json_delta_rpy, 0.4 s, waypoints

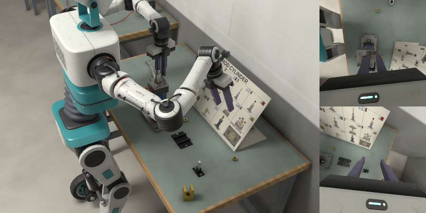R 466 -408 307, 31 -13 -94, 17 -97 19, 60. L 372 -33 247, 1 0 -100, 98 20 1, 20. Base. Camera -292 -1310 1278, 35 68 -65, 89 -45 1

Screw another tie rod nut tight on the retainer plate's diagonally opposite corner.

{"right": {"position": {"x": -0.2, "y": -0.3, "z": 0.1}}, "left": {"position": {"x": -0.9, "y": -0.4, "z": 1.9}, "rotation": {"roll": -0.1, "pitch": 0.2, "yaw": -0.9}, "grip": 0.24}, "base": {"forward": -0.1, "left": 0.0, "turn_left": 0.0}}
